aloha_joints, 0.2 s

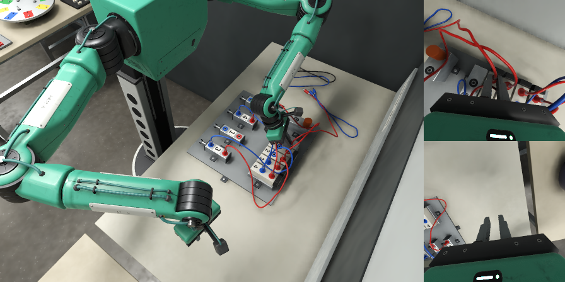R joints 89 69 -93 100 89 -85 38, 566 -440 214, 1 1 -100, -12 -99 -1, 20. L joints 89 14 -116 101 49 -77 116, 610 29 102, 55 16 -82, 27 -96 -1, 11. Torso joints 744. Base. Camera 725 -598 956, -34 46 -82, 81 59 -1
[1.551, 0.244, -2.027, 1.756, 0.852, -1.343, 2.022, 0.10, 1.558, 1.202, -1.629, 1.749, 1.555, -1.482, 0.671, 0.18, 0.744, 0.000, 0.000, 0.000]

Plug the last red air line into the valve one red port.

[1.540, 0.242, -2.031, 1.752, 0.841, -1.341, 2.026, 0.00, 1.558, 1.203, -1.629, 1.749, 1.555, -1.482, 0.672, 0.18, 0.744, 0.000, 0.000, 0.000]
